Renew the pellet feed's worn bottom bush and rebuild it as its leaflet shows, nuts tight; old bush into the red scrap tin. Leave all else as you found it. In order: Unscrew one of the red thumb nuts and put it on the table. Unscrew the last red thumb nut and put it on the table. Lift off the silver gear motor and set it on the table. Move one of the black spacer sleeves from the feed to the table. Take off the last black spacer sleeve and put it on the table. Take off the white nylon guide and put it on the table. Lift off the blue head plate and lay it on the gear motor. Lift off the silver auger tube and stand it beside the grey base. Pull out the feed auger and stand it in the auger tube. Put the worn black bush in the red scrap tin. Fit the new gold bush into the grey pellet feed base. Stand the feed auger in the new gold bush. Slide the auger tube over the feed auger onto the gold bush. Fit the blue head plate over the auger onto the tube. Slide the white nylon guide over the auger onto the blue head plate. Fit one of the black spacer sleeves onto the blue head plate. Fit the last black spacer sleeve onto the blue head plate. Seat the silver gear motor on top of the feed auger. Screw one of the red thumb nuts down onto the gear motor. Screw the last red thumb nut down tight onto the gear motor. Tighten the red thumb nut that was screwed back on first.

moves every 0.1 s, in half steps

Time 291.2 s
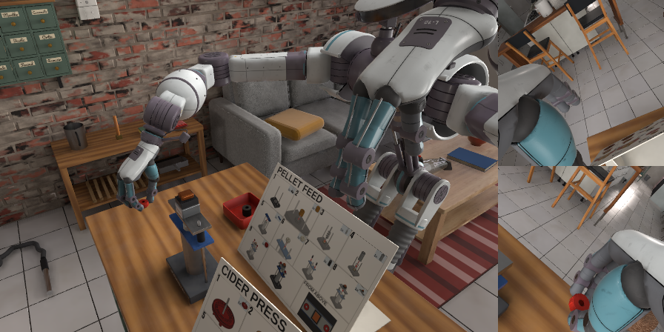C530 R420649463499600500430499429018t522538653i534577654m509577654e465594595 L536554343499600500577500564119t521514652i530370654m506370654e640577367

R562424445499480498500
R562424445500480500500
R564428445502478499500
R565428442500478500500
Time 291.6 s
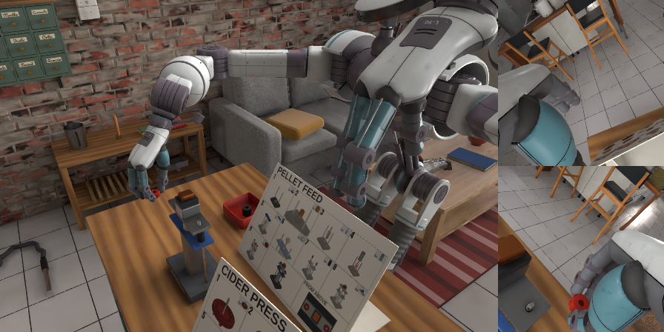C530 R433633452499600500442500419018t522538653i533577655m509577654e464587587 L537554343499600500577500564119t521514652i530370654m506370654e640577367

R566434440499478498500
R568436439499476498500
R570440437500476500500
R571446434500476500500
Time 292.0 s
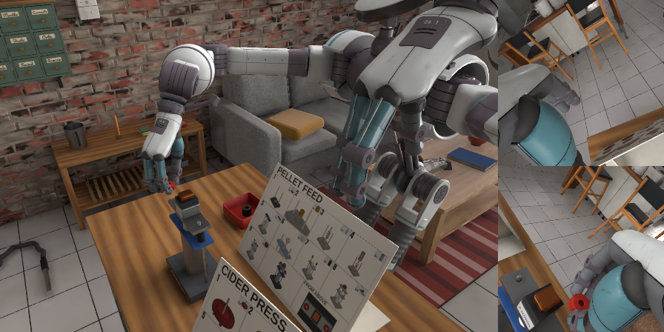C530 R447620439499600500456500410018t522538653i533577655m509577654e464581576 L536554343499600500577500564119t521514652i530370654m506370654e640577367

R573462434500476500500
R575482433499476498500e506488438
R562516445499480498500
R536552467500488500500
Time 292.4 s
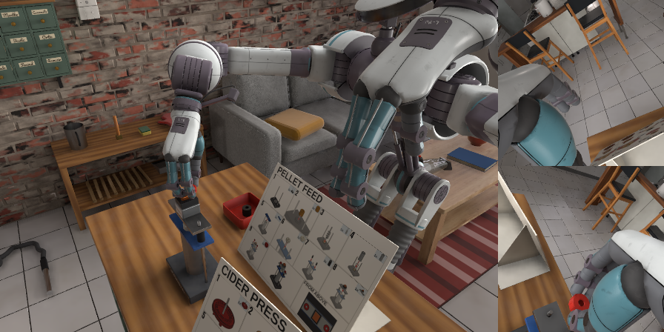C530 R462616426500600500471500404018t522538653i533577655m509577654e465579564 L537554343499600500577500564119t521514652i530370654m506370654e640577367

R513570488500494500500
R503564497
R500546500
R501532502
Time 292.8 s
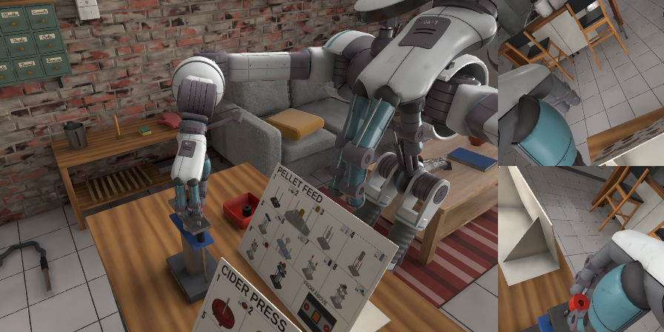C530 R464628424500600500474500403018t522538653i533577655m509577654e465585563 L536554344499600500577500564119t521514652i530370654m506370654e640577367

R502518499
R502508499
hold
hold
